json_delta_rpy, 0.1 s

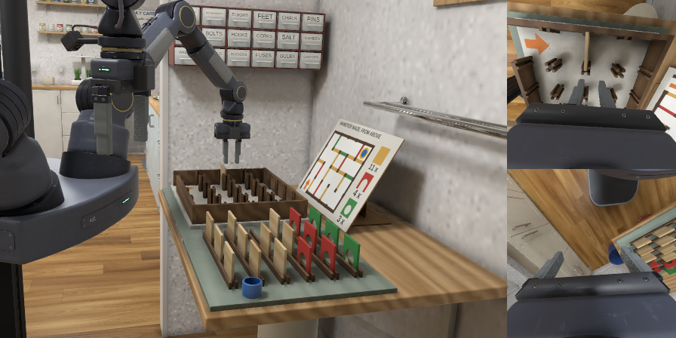R 321 -229 1124, 0 0 -100, 0 100 0, 110. L 261 660 911, 0 0 -100, 88 47 0, 27. Base. Camera 676 -943 1265, -20 95 -22, 98 22 4

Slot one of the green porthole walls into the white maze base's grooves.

{"right": {"position": {"x": 0.2, "y": -0.4, "z": -0.1}}, "left": {"position": {"x": 16.7, "y": -16.6, "z": 0.0}}}
